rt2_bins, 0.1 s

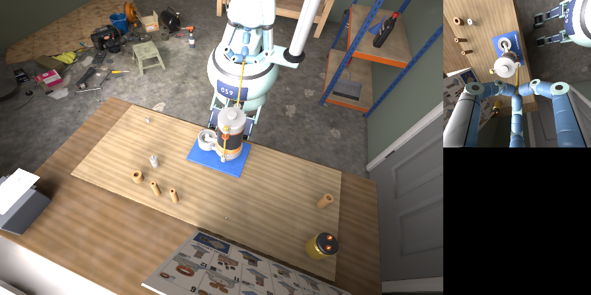R 343 105 1148, 2 -2 -100, -71 70 -2, 7, tips 0 -11 132, 10 6 132, -10 6 132. Base. Camera 782 206 1438, -54 -17 -82, -36 93 4

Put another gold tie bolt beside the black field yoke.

0 128 128 126 128 128 128 255 128 128 128 128 128 128 128 128 128 128 128 128
